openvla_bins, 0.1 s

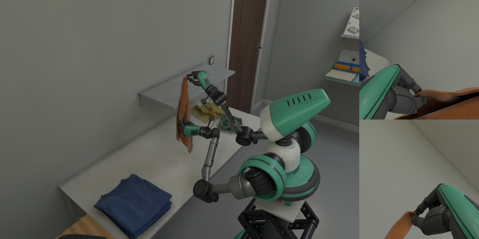R 52 -239 1430, -71 -22 67, -13 -89 -43, 0, tips 16 40 124, 17 53 126, 6 45 63, -10 43 56, -22 42 51. L 5 9 1499, -56 -49 67, 83 -31 47, 0, tips 16 -40 125, 16 -52 126, 6 -45 63, -10 -43 56, -22 -42 51. Base. Camera 1170, -2 -85 -53

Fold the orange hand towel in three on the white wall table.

128 128 128 128 128 128 0 128 128 128 128 128 128 128 128 128 128 128 128 128 128 128 124 129 121 126 134 129 1 128 128 128 128 128 128 128 128 128 128 128 128 128 128 128 128 128 128
